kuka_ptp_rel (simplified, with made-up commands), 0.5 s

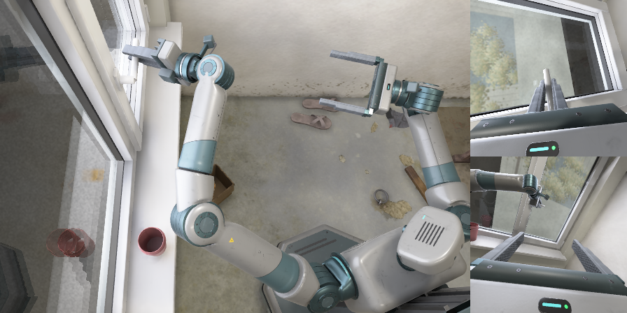R joints 84 19 -29 124 -121 78 23, 560 27 1176, 60 80 -7, 79 -57 24, 128. L joints 136 41 -111 76 -126 82 -12, 784 505 1214, 71 62 -34, -13 -35 -93, 16. Torso joints 427. Camera 147 537 2049, 31 -19 -93, -38 -92 7

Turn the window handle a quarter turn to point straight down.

R: PTP_REL {A1 0.05, A2 -0.17, A3 -0.15, A4 -0.24, A5 -0.07, A6 -0.06, A7 -0.09}
L: PTP_REL {A1 -1.00, A2 -4.37, A3 -2.69, A4 -7.37, A5 6.34, A6 5.96, A7 -17.14}
L: GRIP(0.1)
